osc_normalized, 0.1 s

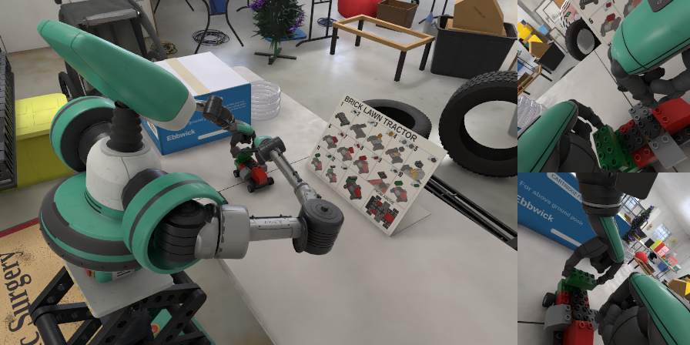R 561 102 841, 18 24 -95, 53 79 30, 0, tips 21 44 80, 17 47 124, 7 44 74, -10 40 66, -22 39 60. L 567 195 825, 0 0 -100, -99 14 0, 39, tips 15 -9 125, 15 -81 125, 6 -45 62, -10 -43 56, -22 -42 50. Base. Camera -144 -707 1629, 52 60 -62, 76 -65 1

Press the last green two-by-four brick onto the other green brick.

[0.000, 0.000, 0.000, 0.000, 0.000, 0.000, 1.00, 0.000, 0.000, 0.000, 0.000, 0.000, 0.000, 0.000, 0.000, 0.000, 0.000, 0.000, 0.000, 0.000, 0.000, 0.000, 0.000, 0.000, 0.000, 0.000, 0.000, 0.000, 0.50, 0.000, 0.000, 0.000, 0.000, 0.000, 0.000, 0.000, 0.000, 0.000, 0.000, 0.000, 0.000, 0.000, 0.000, 0.000, 0.000, 0.000, 0.000]
